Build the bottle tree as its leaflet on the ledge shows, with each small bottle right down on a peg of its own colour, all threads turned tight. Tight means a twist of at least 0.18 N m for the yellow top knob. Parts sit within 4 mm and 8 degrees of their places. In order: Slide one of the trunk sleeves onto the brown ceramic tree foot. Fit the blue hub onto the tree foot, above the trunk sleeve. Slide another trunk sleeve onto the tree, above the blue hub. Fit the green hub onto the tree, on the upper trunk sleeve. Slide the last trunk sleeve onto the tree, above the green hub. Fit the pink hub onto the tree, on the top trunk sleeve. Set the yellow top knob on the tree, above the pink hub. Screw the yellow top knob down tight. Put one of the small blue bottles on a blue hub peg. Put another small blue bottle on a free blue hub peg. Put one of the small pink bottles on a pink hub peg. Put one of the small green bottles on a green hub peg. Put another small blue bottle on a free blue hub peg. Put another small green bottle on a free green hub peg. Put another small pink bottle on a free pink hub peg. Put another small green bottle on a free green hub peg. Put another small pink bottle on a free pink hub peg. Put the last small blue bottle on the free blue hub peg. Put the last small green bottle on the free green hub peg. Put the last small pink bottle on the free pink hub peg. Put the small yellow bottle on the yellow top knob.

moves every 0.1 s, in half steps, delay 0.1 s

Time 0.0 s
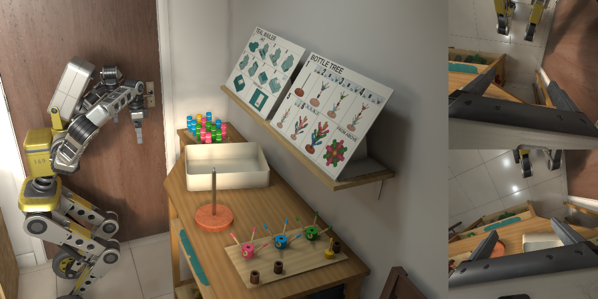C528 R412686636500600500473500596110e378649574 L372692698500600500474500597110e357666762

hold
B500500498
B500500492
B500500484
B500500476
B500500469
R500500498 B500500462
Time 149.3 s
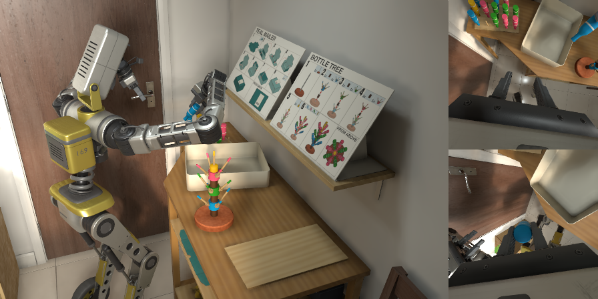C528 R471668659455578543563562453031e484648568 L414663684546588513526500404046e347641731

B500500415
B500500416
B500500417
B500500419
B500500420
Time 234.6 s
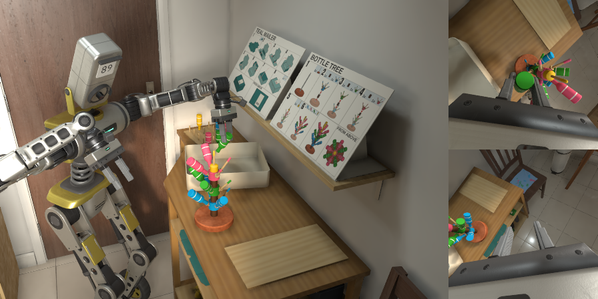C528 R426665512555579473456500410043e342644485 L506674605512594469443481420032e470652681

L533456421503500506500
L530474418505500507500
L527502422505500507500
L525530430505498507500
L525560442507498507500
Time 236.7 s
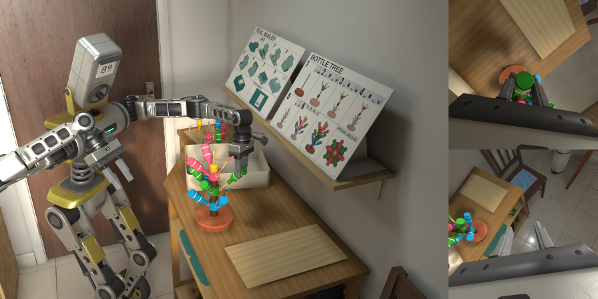C528 R426665512555579473456500410043e342644485 L515698577500598480447483417032e474658646

L473534510
L483520506500500502511
L492510503
hold
hold
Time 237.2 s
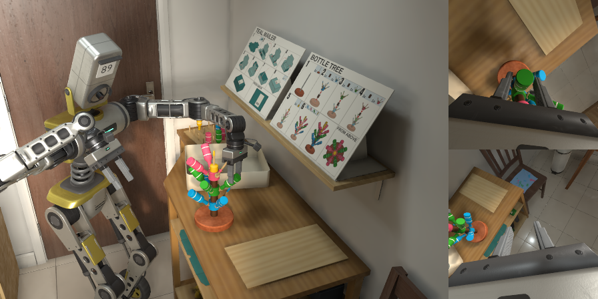C528 R426665512555579473456500410043e342644485 L511703578499598480447483417043e475661651

L500498500
L500486502
L499472506
L501452510
L501442512500500498505
L503446514498502496500
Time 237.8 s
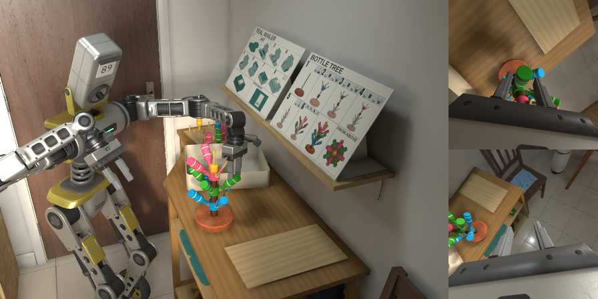C528 R426665512555579473456500410043e342644485 L511698580499598480447482417043e475658652

L502460518495504491500
L502458538491506485500e499480558
L502452562488506481500
L496450582488506481500
L493456592488506483500
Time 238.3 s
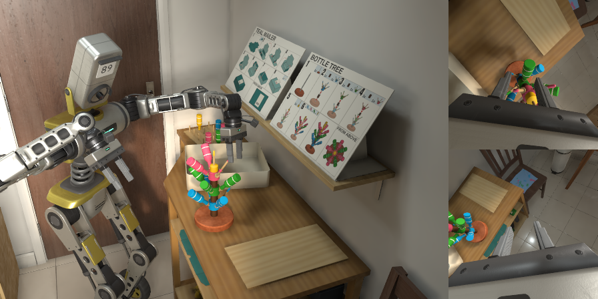C528 R426665512555579473456500410043e342644485 L511684589509596474442484420048e474653664

L487462597490506483500
L483470601491504485500
L479474600491504487500
L477480600491504487500
L472488602491504487500
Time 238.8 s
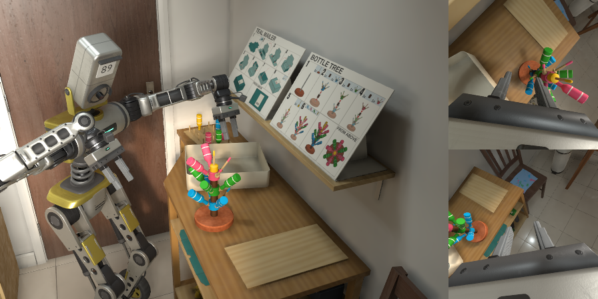C528 R426665512555579473456500410043e342644485 L507674618524590462436486425048e461656699

L470492604493502489500
L468496602493502489500
L467502599493502487500
L464508601493502487500
L464510601493502489500
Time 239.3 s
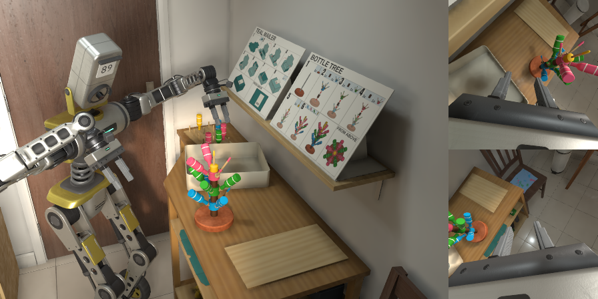C528 R426665512555579473456500410043e342644485 L498673645534583455432488427048e436661722

L465516599493502489500
Re502500500 L463522597493502489500e384526537
L463526597493502489500
L465530595493500489500
L465536595495500489500
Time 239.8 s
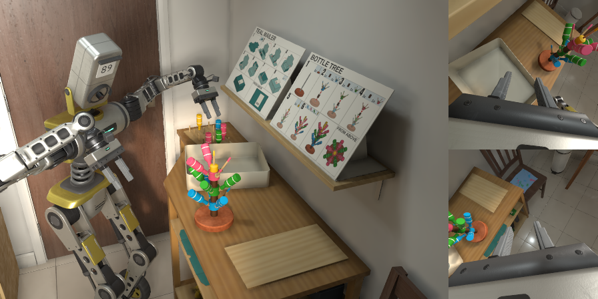C528 R426665512555579473456500410043e342645485 L488678672541575449430491429048e404668731

L465540593495500489500
L467544591495502489500e421540489
L472548590495502489500e437546484
L474554590495500489500
L476558588495500489500
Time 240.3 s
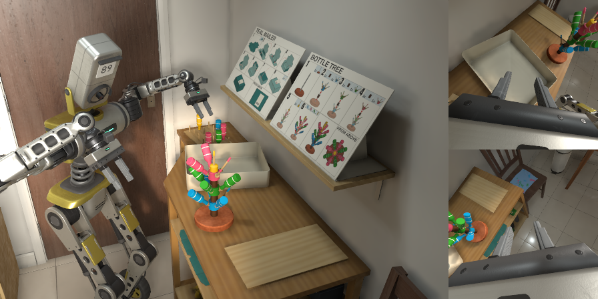C528 R426665512555579473456500410043e342644485 L480690697548568445429494430048e383678727

L478562584495500489500
L482566583495500489500
L486568581495502491500e497538488
L491572579497500492500
L497574576497500490500
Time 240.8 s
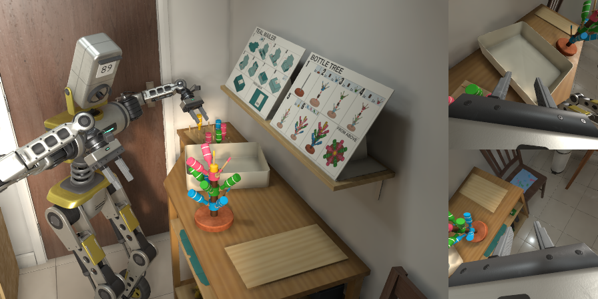C528 R426665512555579473456500410043e342645485 L475708720554559441428497431048e380688724

L499576572497500490500
L504572567497500492500
L507566559497500494500
L506548541499500494500
L504530524
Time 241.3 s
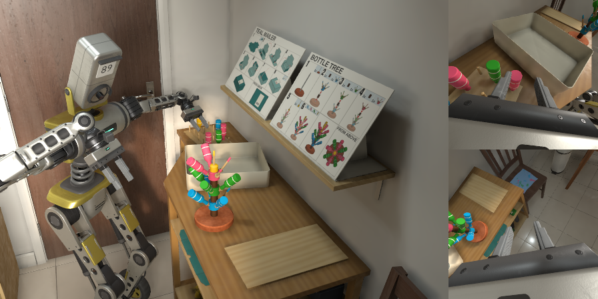C528 R426665512555579473456500410043e342645485 L475725736559552438428500431048e388693724

L501514512
hold
hold
hold
hold
L507506493
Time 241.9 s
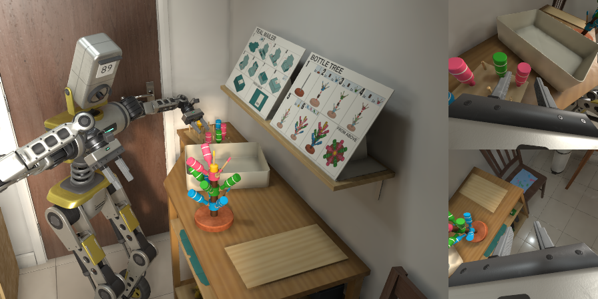C528 R426665512555579473456500410043e342645485 L476729740559552438428501431048e391694724

L515514485
L524522474e509522491
L533526467e511524489
L529524471
L520516482
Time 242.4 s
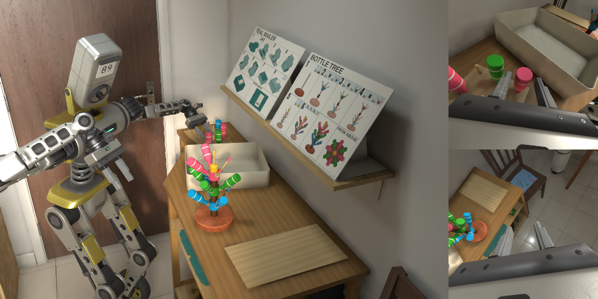C528 R427665512555579473456500410043e343645485 L482735733559552438428501431048e393698722

L509508491
hold
hold
L500500502498500498479
hold
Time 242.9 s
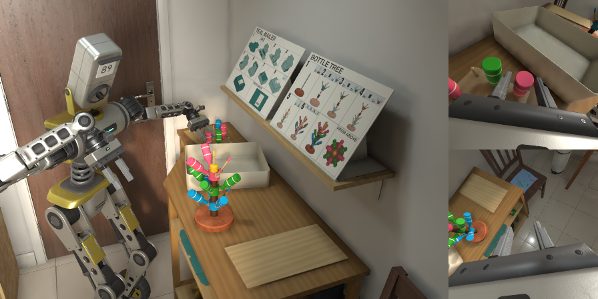C528 R426665512555579473456500410043e343645485 L483736732560551438428501431048e394699722

L500500500500500500500
hold
L500496500
L500486500500500500495
L500470498
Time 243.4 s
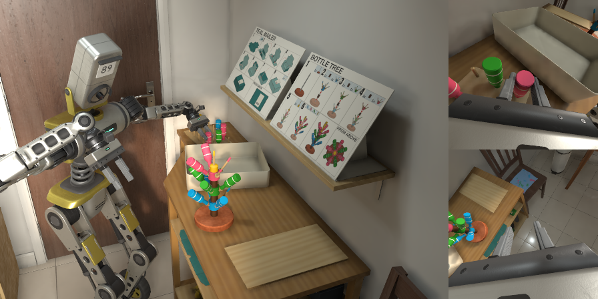C528 R426665512555579473456500410043e343645485 L483734732560551438428501431031e394698722

L500448498
L500428496
L504426482506500503500
L507430467514500505500e477472508
L511432445516500505500e479476506
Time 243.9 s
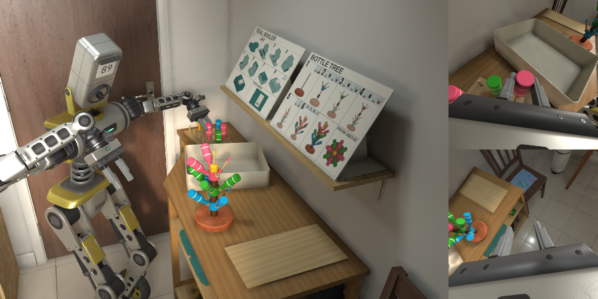C528 R426665512555579473456500410043e343645485 L484719729559554440428502431031e390693724

L515430427512500505500
L518432415510502505500
L518436411510502505500
L519442407510502505500e517472512
L517446405508504505500e529474511
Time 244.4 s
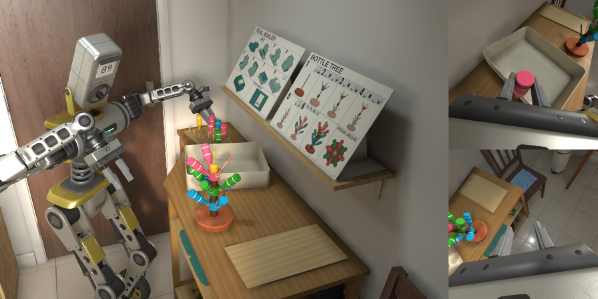C528 R426665512555579473456500410043e343645485 L488700706555565447427507432031e389683727

L517448403507504507500e541472512
L517452401507504507500
L517454399506504505500
L517456399506504505500
L517460399507504507500
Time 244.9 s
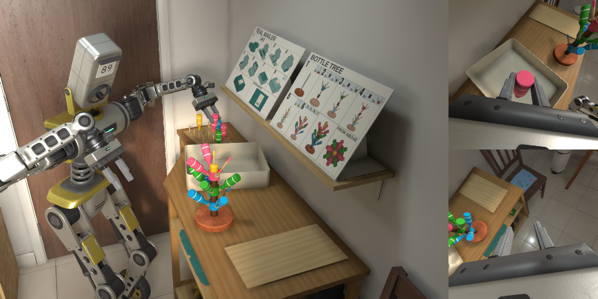C528 R426665512555579473456500410043e343645485 L493687679549571450424508436031e403674730

L518462397507504507500
L518464395506504505500
L516468395506504505500
L516470395505504507500
L516472393507504507500
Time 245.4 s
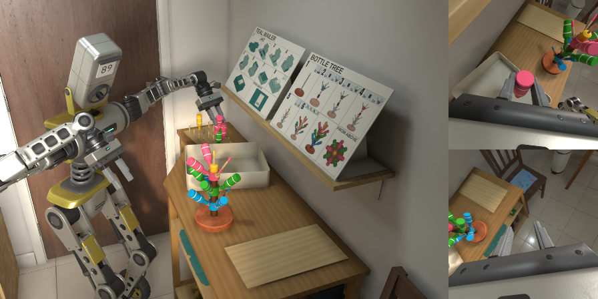C528 R426665512555579473456500410043e343645485 L497679653544577453421508439031e423666727

L514474393507506507500
L514476393506506505500e594464434
L514478391506506505500e587458426
L512480391507506507500
L512484391507506507500
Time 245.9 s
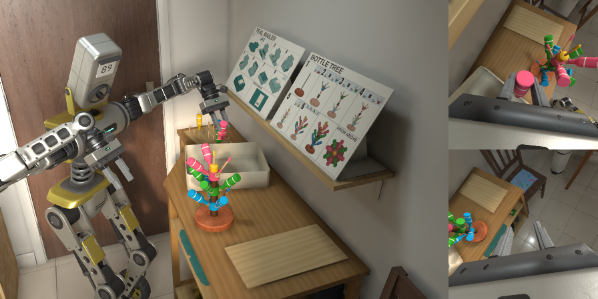C528 R426665512555579473456500410043e343644485 L501672624537582457418507443031e451656711

L512486391505506507500
L510490390505506507500
L508492388507508507500
L508496388507508507500
L506500388507508507500e524470388
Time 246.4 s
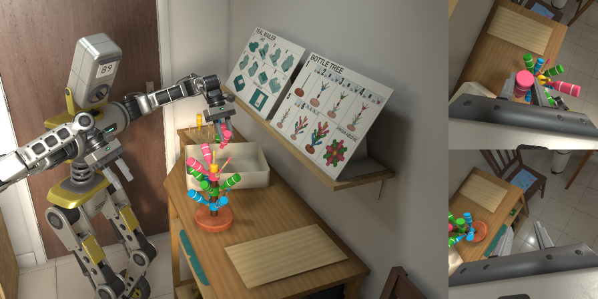C528 R426665512555579473456500410043e343645485 L504669591527588461414504450031e470645677

L504504390509508507500e515474385
L502506392509510507500
L499512398509510509500
L498516409507510509500
L496514433505508507500
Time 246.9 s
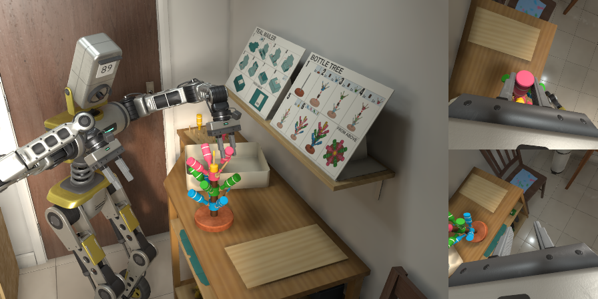C528 R426665512555579473456500410043e343644485 L504672562516593467409501458031e471642645

L498510460504506502500
L500504482
hold
hold
hold
L500500500500500502500
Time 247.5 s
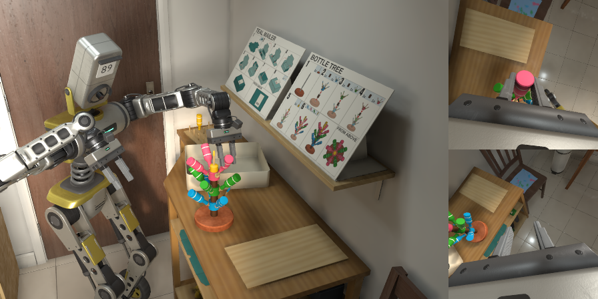C528 R426665512555579473456500410043e342645485 L504673557514594469408501460031e470642638

hold
hold
L497506506498500498500
L495514514
L492524521
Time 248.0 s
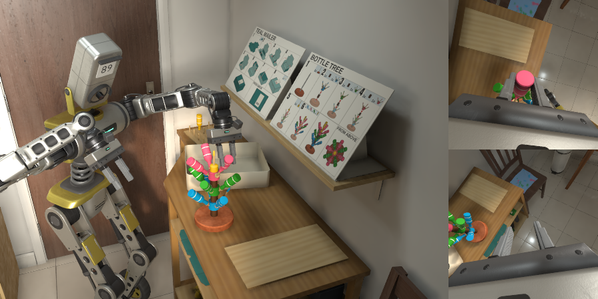C528 R426665512555579473456500410043e342645485 L504674558515594468408500460031e470643641

L488532525
L485540531
L485542533500502500500
L489534527
L492520517500500502512
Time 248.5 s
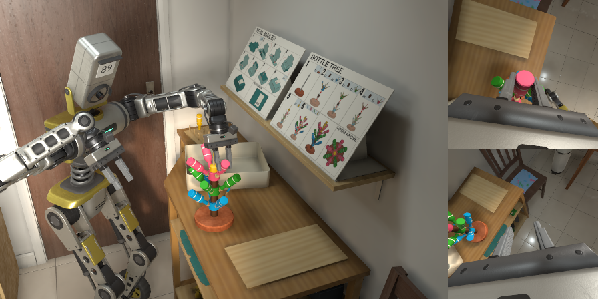C528 R426665512555579473456500410043e342645485 L500684565515593467408501461031e473648652

L495510508
hold
hold
L500498500
L498488504
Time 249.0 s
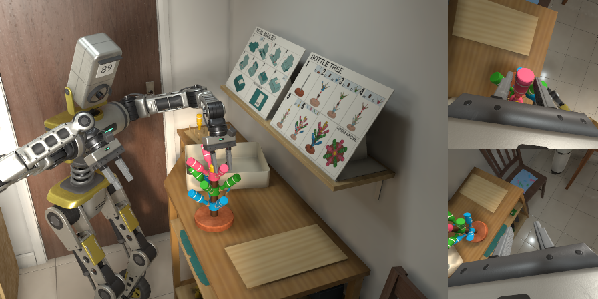C528 R426665512555579473456500410043e342645485 L500686567514593467408500460043e473648653

L497474508
L495456516
L492444521500500500505
L490448521496502500500
L490462523492502501500
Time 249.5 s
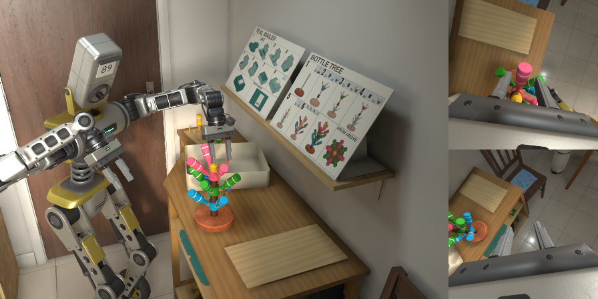C528 R426665512555579473456500410043e342645485 L498675570514593467408500461048e473645655

L486474543486500501500
L482478567482498500500
L478484588484496501500
L477492598488492501500
L480500603490490499500
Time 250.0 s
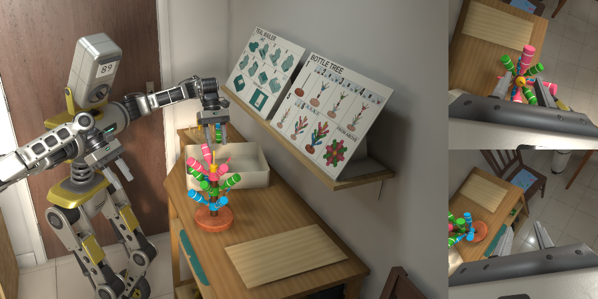C528 R426665512555579473456500410043e342645485 L493669590515588454409494458048e469647681

L482504605490488499500
L484510605492486499500
L488514605494486499500
L490518606494484497500
L492522606496484498500
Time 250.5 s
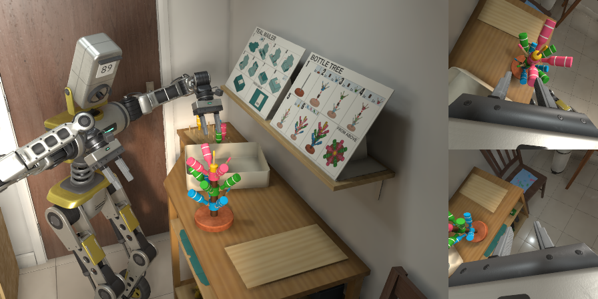C528 R426665512555579473456500410043e342645485 L489671616522584450414492449048e458654703

L492524604496484496500
L494524604496484496500
L496528604496482496500
L498530604498482496500e397530549
L498532604498480496500e400534537
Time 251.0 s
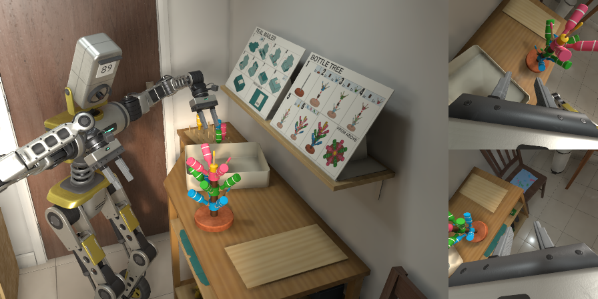C528 R426665512555579473456500410043e343645485 L488679647535580451425494435048e427664726

L498534604498480496500e399532529
L500534604499480494500e402528519
L500536604499480494500e409524510
L503540603499478494500e413524504
L503540603499478494500e420522499
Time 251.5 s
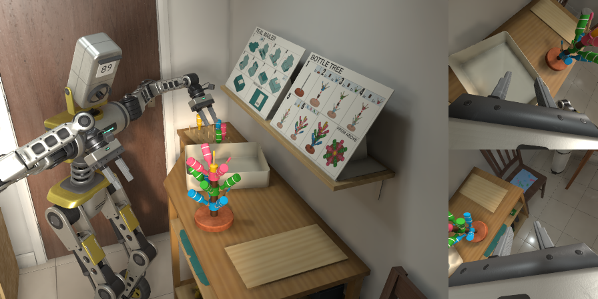C528 R426665512555579473456500410043e342645485 L488689675548577458438496421048e401671730

L503540603499478494500e426522495
L503540603499476492500e437520490
L503542603499476492500e443520489
L503540603499476492500e453520488
L503542603501474492500e463524487
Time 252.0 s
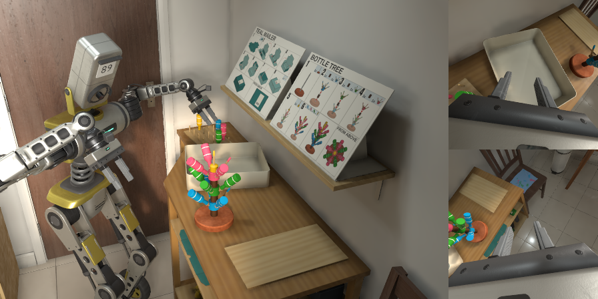C528 R426665512555579473456500410043e342645485 L489700703562572468456498410048e385677728

L503544603501474492500
L503544603501474490500
L501544602501474490500e479524488
L499544602499472490500e485532487
L499544602499470488500e491532487
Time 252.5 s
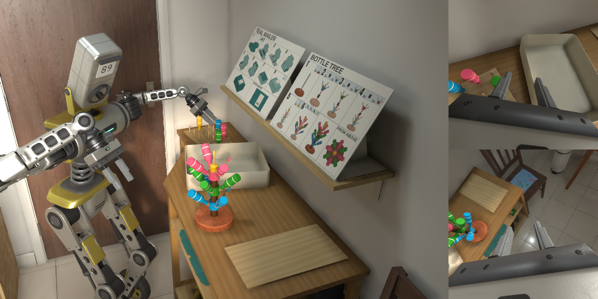C528 R426665512555579473456500410043e342645485 L489712731574566485480500402048e378684724

L498544604501470488500e495528489
L496544604501470488500e501530490
L494544604501470488500e505532488
L493542602501468486500e509534489
L491538596501470486500e511532489
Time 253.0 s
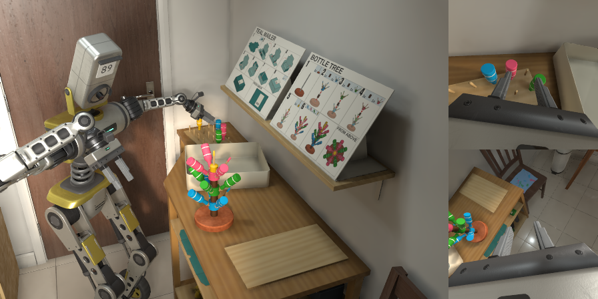C528 R426664512555579473456500410043e342645485 L488722757582557505505501400048e378691722

L490534585501472488500e515530489
L492522562501480490500
L494514538501488494500
L498506518
hold
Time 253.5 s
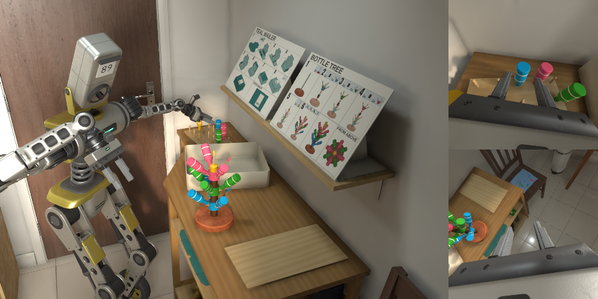C528 R426665512555579473456500410043e342644485 L486729774584550520523500403048e382698719

L500500500502498500500
hold
L500500500500500500500
L500500500
hold
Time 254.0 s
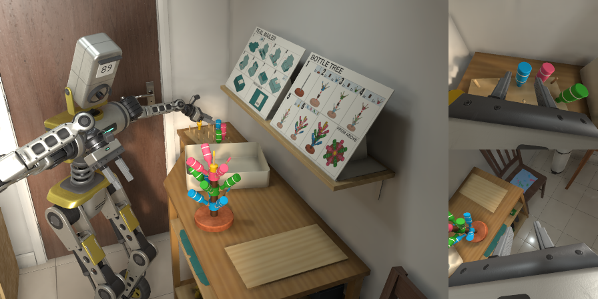C528 R426665512555579473456500410043e342644485 L486729774584550521524501403048e382698719

hold
L510504501
L520512504
L535520509
L545526512
L541522510
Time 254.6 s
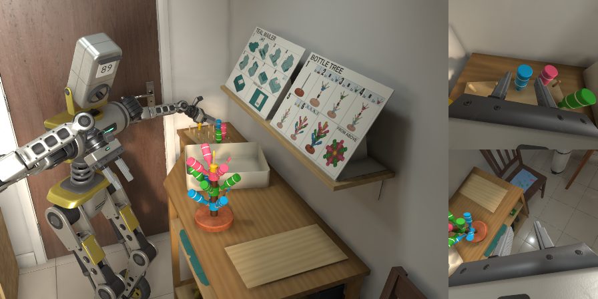C528 R426665512555579473456500410043e342644485 L493733776584550521524501403048e389700721

L528516507
L512508503
hold
hold
L500500500500500500479
hold
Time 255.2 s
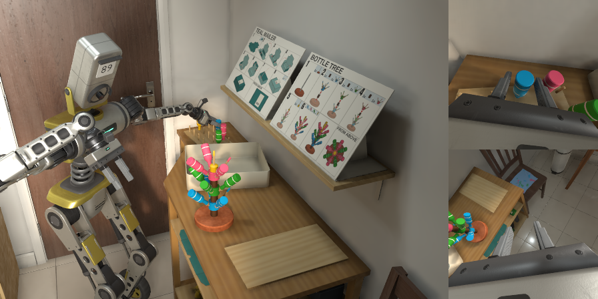C528 R426665512555579473456500410043e342644485 L497735776584550521524501403048e394700721

hold
hold
L500498500
L500488498500500500495
L500472498
L500452500
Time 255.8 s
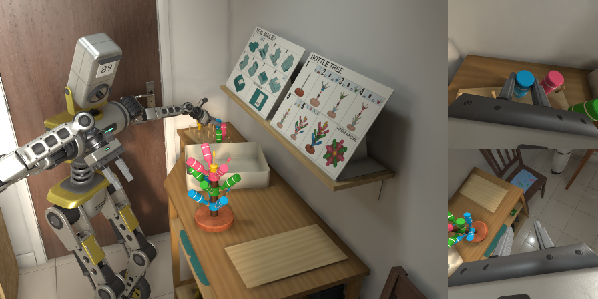C528 R427665512555579473456500410043e342644485 L497734776584550521524501403031e393700721

L500440500e491478511
L500448496500504502500e493480509
L497462488501508506500
L491464465503516510500
L483460440503522512500
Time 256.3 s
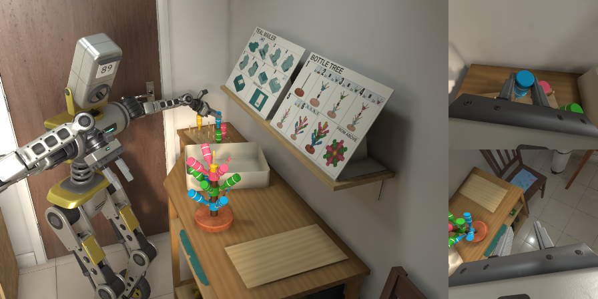C528 R427665512555579473456500410043e343645485 L496721774583552518520502402031e389691725

L480460418501522514500e462474502
L479460404499520514500e462476500
L481462398497520512500
L484466394495520510500
L486470392493518509500e476482498
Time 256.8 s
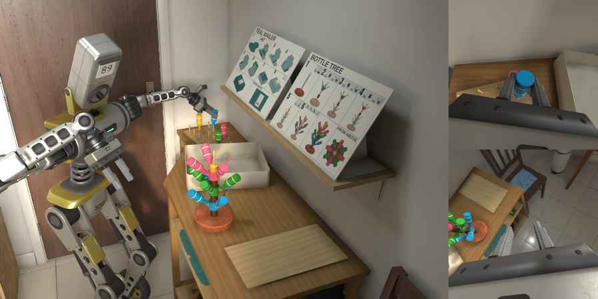C528 R426665512555579473456500410043e343645485 L491710750578562502500504400031e379684725

L488472392493516509500e484486499
L490476391493516509500e492484501
L492478389493516509500e500484504
L496480389491516509500e509484507
L500482390491516509500e519486510
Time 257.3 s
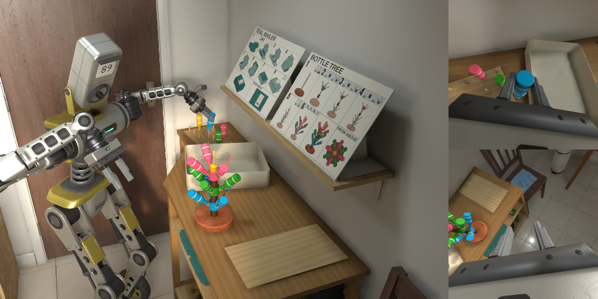C528 R426665512555579473456500410043e342644485 L488704721572569487485497401031e378679726

L504486390491516507500e529488511
L506488388491516507500e541488512
L508492388489516509500e547486514
L512494389487518509500e559486514
L516496389487518509500e567488512
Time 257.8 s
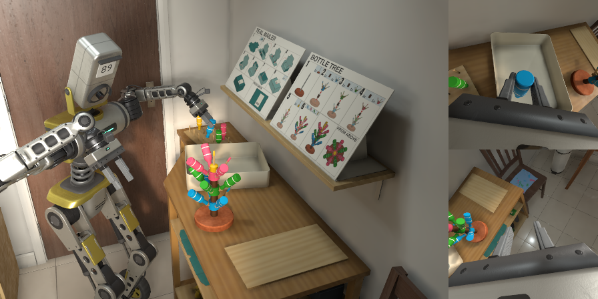C528 R426665512555579473456500410043e342645485 L489701690563572471472487405031e390676729

L520496389487516507500e575486509
L522500392485516507500e582482504
L526504392485518507500e589480498
L530508394483518506500e593478491
L534508395483518506500e594480485
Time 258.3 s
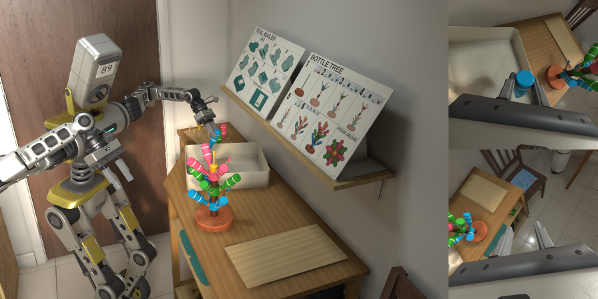C528 R426665512555579473456500410043e343645485 L496701660551571452458473413031e413671729

L536510397481520506500
L540510399481520506500
L541514399481520506500
L543514400480522504500
L545514402478522504500
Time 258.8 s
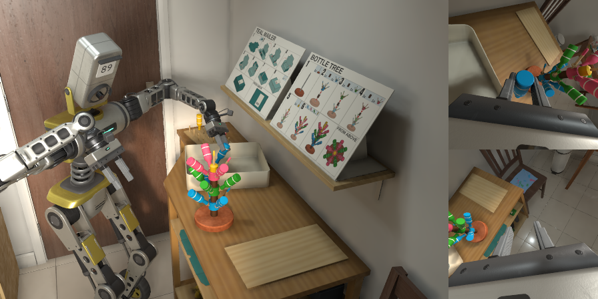C528 R426665512555579473456500410043e342644485 L506704632535565432445456429031e439663720

L547512404476522504500
L545510406474524502500
L543506408474524502500
L534502417476524502500
L525498428478522500500
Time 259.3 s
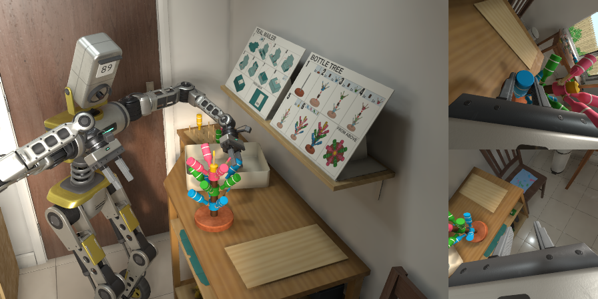C528 R426665512555579473456500410043e342644485 L516707608518550415435441452031e457664705

L517496449482514498500
L509496471488508499500
L503496488
L500498496
hold
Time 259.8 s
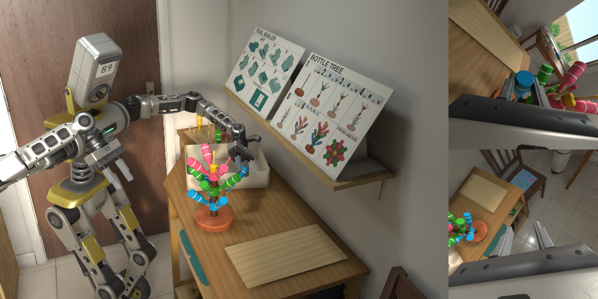C528 R426665512555579473456500410043e342644485 L520706596506538408430436469031e464670694

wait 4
L502500502
hold
hold
hold
L494506497
L489514493
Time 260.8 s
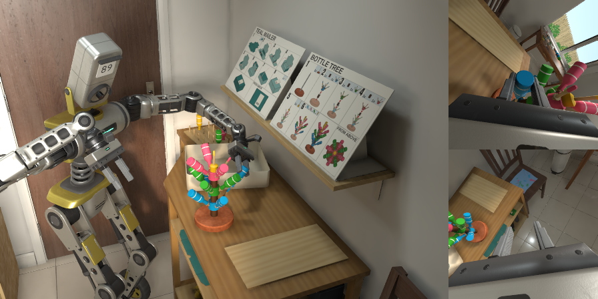C528 R426665512555579473456500410043e342644485 L520706596507538408430436469031e464670695

L481526490
L475532488
L469542487
L467542487
L475534490
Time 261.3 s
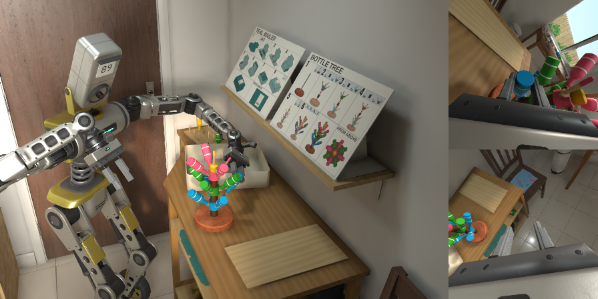C528 R426665512555579473456500410043e342644485 L514713593507538408430436469031e463673695

L485522493500502500512
L492512497
hold
hold
L498498502
L499494512
